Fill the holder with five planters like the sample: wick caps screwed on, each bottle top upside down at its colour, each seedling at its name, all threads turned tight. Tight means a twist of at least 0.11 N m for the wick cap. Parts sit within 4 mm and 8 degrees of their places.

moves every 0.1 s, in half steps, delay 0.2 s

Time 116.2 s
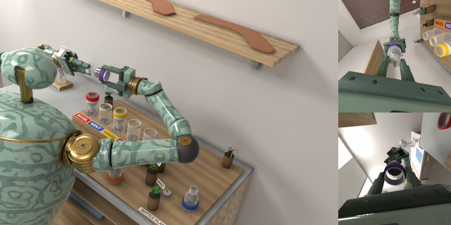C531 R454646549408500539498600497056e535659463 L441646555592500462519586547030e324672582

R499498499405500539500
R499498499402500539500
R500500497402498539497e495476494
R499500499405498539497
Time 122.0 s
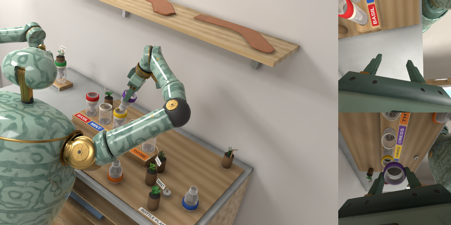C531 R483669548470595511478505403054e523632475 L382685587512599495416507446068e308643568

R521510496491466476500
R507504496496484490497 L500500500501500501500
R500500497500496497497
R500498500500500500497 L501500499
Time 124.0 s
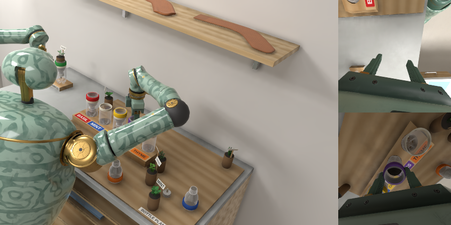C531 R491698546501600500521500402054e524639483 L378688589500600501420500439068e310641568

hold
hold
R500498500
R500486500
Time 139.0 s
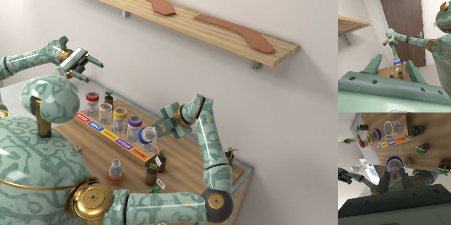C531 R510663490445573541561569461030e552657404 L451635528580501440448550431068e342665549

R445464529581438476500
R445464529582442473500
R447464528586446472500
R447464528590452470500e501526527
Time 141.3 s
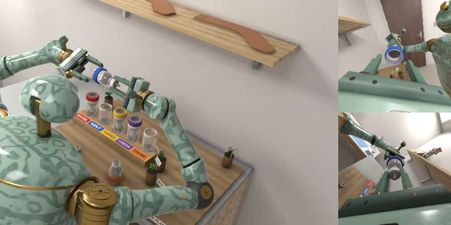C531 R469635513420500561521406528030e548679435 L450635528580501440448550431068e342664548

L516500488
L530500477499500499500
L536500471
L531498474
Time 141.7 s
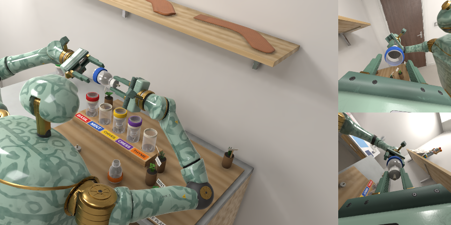C531 R469635513420500561521406528030e548679435 L453635526580501440448550431068e343664549

L518498484
hold
hold
L499500499500500500497
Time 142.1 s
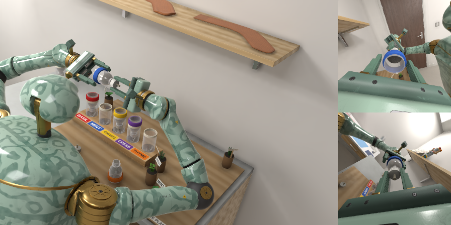C531 R469635513420500561521406528030e548679435 L458635522580500440448550431068e348663551

hold
L500498500500500500497
L500498500500500500497
L499498499500500500497
L500500497500500500497
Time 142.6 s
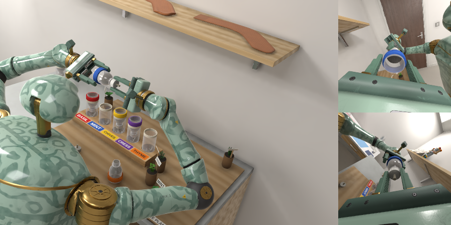C531 R469635513420500561521406528030e548679435 L458635522580500440448550431064e348663551

L499500499501500499497
L499500499501500499497
L499498499500500500500
L499498499500500500497
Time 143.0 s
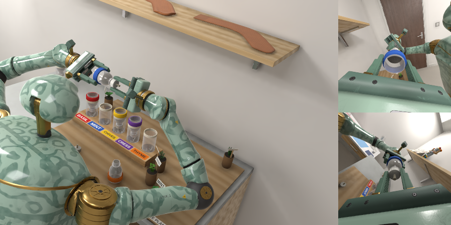C531 R469635513420500560521406528030e548679435 L458636522580500440448550431059e348663551

L499498499500500500497
L499500499500500500497
L499500499500500500497
L499500499500500500497
L500498500500500500497
L500498500500500500497
L499498499500500500497
R500500497497500503500 L499500499500500500497
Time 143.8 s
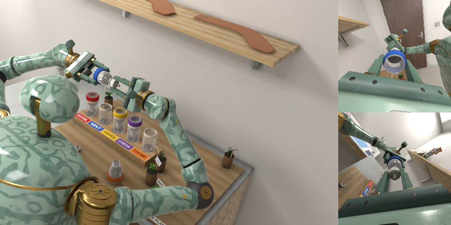C531 R469635513420500560521406528030e548679435 L458635522580500440448550431056e348663551

R499500499480500516500 L499500499500500500497e497490497
R500500500459500533500 L499498499500500500497e497490497
R499498499440500548500 L499498499500500500497e503498500
R499498499425500557500e506482489 L499498499500500500497
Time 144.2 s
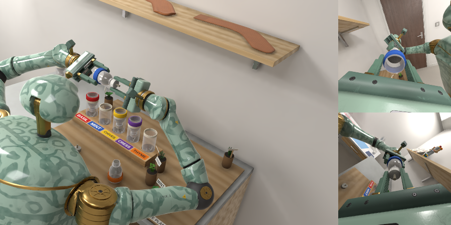C531 R469635513420500560528412537030e548679435 L458636522580500440448550431056e348662551

R500498500419500562500 L500498500500500500497
R500498500419500562500 L499500499500500500497
R499500499417500564500 L499500499500500500497
R499500499417500564500e506476483 L499500499501500499497
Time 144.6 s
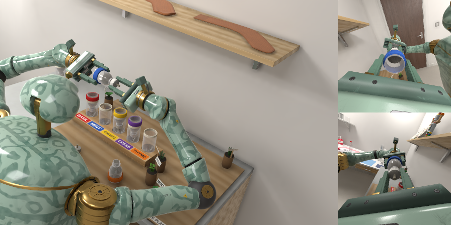C531 R469635513420500560556462574030e549676433 L458635522580501440448550431056e348663551

R500498497417500564500 L499498499501500499497
R501498499417500564500
R500500500417500564500 L500500500500500500497
R500500500416500562500 L500500500500500500497
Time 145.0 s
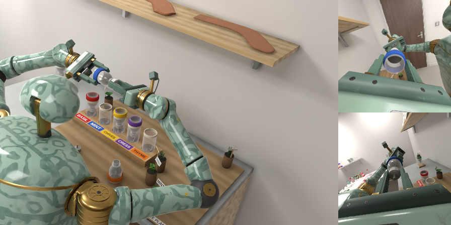C531 R469635513420500560558528577030e550672430 L458635522580501440448550431056e348663551

R499498499416500562500 L499498499500500500497
R499498499419500562500
R499500499417500564500 L499500499500500500497
R500500497417500564500 L499500499500500500497
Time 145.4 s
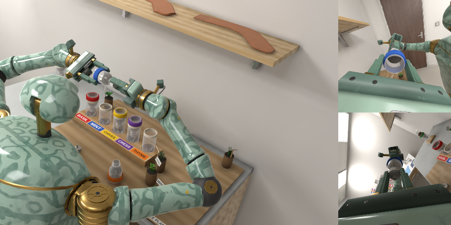C531 R469635513420500560530587539030e551667428 L458635522580500440448550431056e348663551

R500500497416500562500 L499498499500500500497
R499498499417500561500 L499498499500500500497
R499500499419500562500
R499500499417500564500 L500500500500500500497
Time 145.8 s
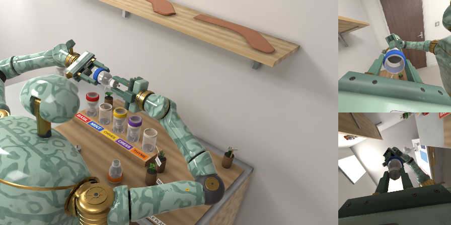C531 R469635513420500560485597480030e551662425 L458635522580501440448550431056e348663551

R499500499416500562500 L500500500500500500497
R499498499417500561500 L499498499500500500497
R499498499429500556500
R500500497441500545500
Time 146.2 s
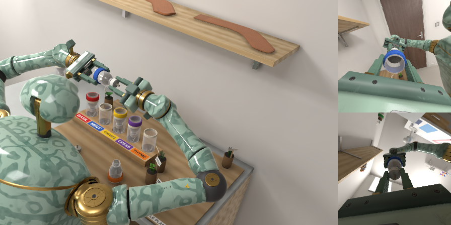C531 R469635513421500561448551432030e550656422 L458635522580500440448550431056e348663551

R500500497465500527500
hold
R499500499497500503500
R500498500 L500500500501500499497
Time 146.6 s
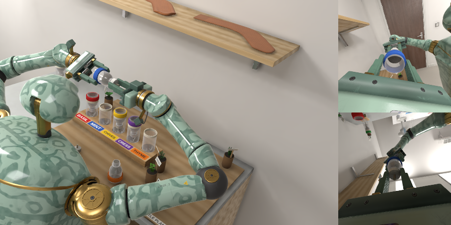C531 R469635513421500561439501421030e550652420 L458635522580501440448549431056e348663551

L500500500501500499497
hold
R499498499499500501500 L499498499501500499497
R499498499493500507500 L499498499501500499497
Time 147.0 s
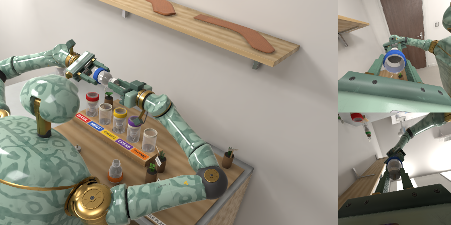C531 R469635513421501561439500421030e550652420 L458635522580500440448549431056e348663551

R499500499488500511500 L499500499501498499497
R499500499491500508500
L499498499501500499497
L499498499501500499497
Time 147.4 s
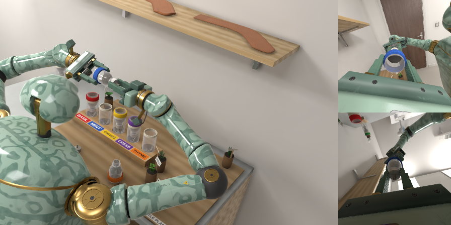C531 R469635513420500561439494421030e550651420 L458636522580500440448550431055e348663551

L499498499501500499497
R501500499499500499518 L499498499501500499497
L499498499500500500497
L499498499500500500497
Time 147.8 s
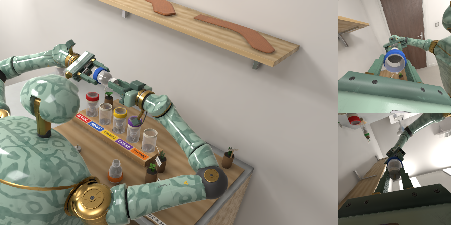C531 R469635513420500561440493421030e550652420 L458635522580500440448550431055e348663551

R499498499 L500500500500500500497
R502498496 L501502501501500501497
R516500485 L501512513505500514497
R536504471500500497500 L502526528507498531497
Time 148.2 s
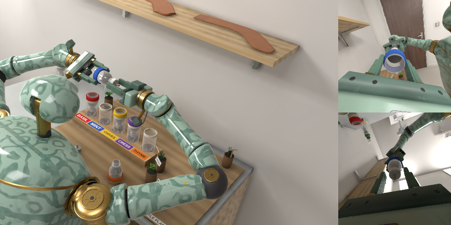C531 R469635513420501561440492421048e550651420 L458636522580500440448550431055e348663551

R559520455495500483503 L503548552514496556497
R581542443488498467505 L503566577520492577497e541434500
R591564439481496447500 L503578596525484591497e560414496
R595584441475494433504 L499584608531476597497e577410491
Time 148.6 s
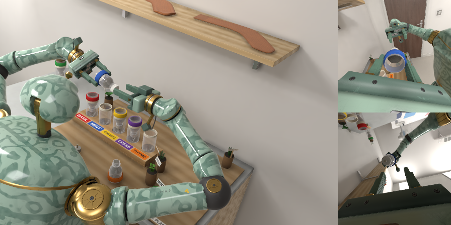C531 R478638506421508561439496421053e551652411 L458643531577528442436537433055e350658551

R598590441473490427500 L495586614538468599497e594406483
R601592441470488427504 L491582616541464596497e607410474
R601588438468484425500 L491570607542462586497
R603588437466482425503 L488562596541464574497
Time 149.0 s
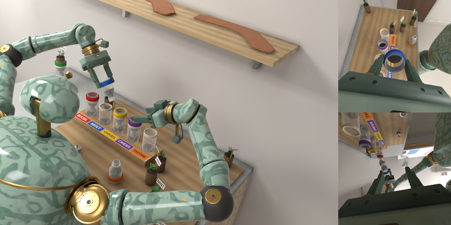C531 R499655494432552551445510417061e549648398 L458661554545583467434506425055e366640550

R604584435464480429500e486466500 L492544573536472554497
R604582435463478431504e486466500 L494528549527482535497
R598574438462478437500e491478505 L495512524514492517500
R590564443464480444500e497488511
